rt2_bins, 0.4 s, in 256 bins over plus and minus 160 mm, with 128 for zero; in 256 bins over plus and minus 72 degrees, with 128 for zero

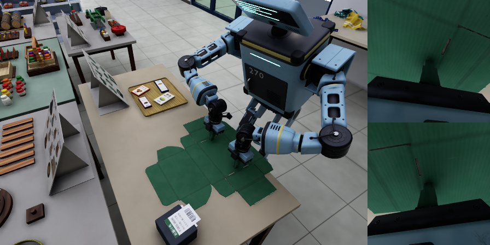R 428 -28 16, 8 1 -100, 6 100 1, 0. L 461 178 16, 8 0 -100, 6 100 1, 0. Base. Camera 1051 527 888, -45 -58 -68, -79 62 -1

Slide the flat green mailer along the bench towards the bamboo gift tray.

0 153 100 128 128 128 131 255 144 101 128 128 128 130 255 128 128 128
